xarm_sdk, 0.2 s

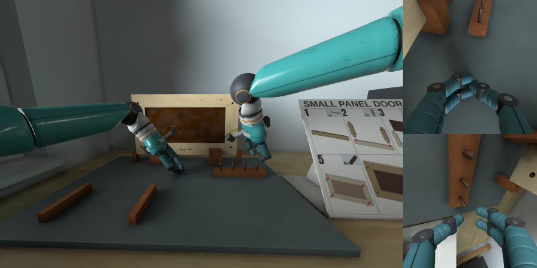R 636 -166 89, 45 -36 -82, 89 23 39, 19, tips 0 -19 145, 12 18 147, -12 17 147. L 623 103 34, 12 -57 -81, -98 -19 -2, 0, tips 0 7 145, 12 -2 146, -12 0 143. Base. Head 3 10. Camera 200 4 235, 98 5 -18, 5 -100 0
right.set_servo_cartesian([635.7, -166.3, 89.5, 154.7, 25.0, 93.4])
right.set_gripper_position(130)
right.move_thumb(0.0, -18.8, 145.4)
right.move_index(11.5, 17.9, 146.8)
right.move_middle(-11.5, 17.1, 146.5)
left.set_servo_cartesian([623.4, 102.9, 34.3, -178.8, -35.6, -80.0])
left.set_gripper_position(0)
left.move_thumb(0.0, 6.7, 144.5)
left.move_index(11.5, -2.4, 146.1)
left.move_middle(-11.5, -0.3, 142.7)
base.move(0.0, 0.0, 0.0)
head.move(2.8, 10.3)

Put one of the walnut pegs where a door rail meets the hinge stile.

right.set_servo_cartesian([636.7, -165.4, 82.6, 154.1, 25.5, 92.7])
right.move_thumb(0.0, -19.1, 145.5)
right.move_index(11.5, 16.9, 146.8)
right.move_middle(-11.5, 17.7, 146.7)
left.set_servo_cartesian([620.1, 104.4, 19.2, -179.9, -35.1, -79.3])
left.move_thumb(0.0, 5.7, 144.3)
left.move_index(11.5, -2.3, 145.5)
left.move_middle(-11.5, -2.4, 145.5)
base.move(0.1, 0.1, 0.0)
head.move(2.7, 10.3)
